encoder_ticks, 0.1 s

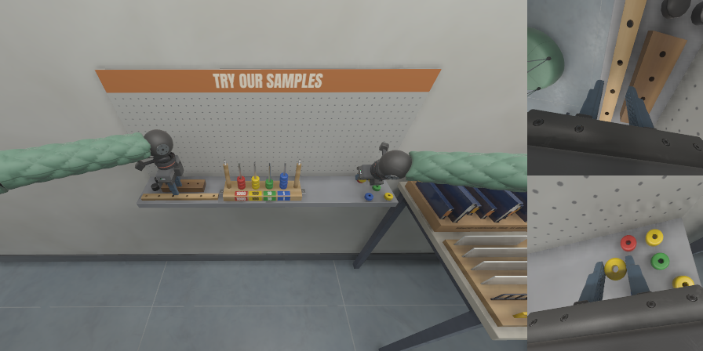R joints 94 68 -119 117 -138 49 72, 744 -399 73, 58 0 -82, 0 -100 0, 31. L joints 77 59 -94 110 78 -78 -38, 704 326 60, 0 0 -100, 100 0 0, 34. Torso joints 757. Base. Head 0 44. Camera 144 -2 670, 72 -1 -70, -1 -100 0
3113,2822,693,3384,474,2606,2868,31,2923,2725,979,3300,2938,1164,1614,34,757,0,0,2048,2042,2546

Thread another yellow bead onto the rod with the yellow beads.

3116,2786,722,3414,485,2665,2901,23,2921,2724,978,3299,2936,1166,1613,34,759,0,0,2048,2044,2546
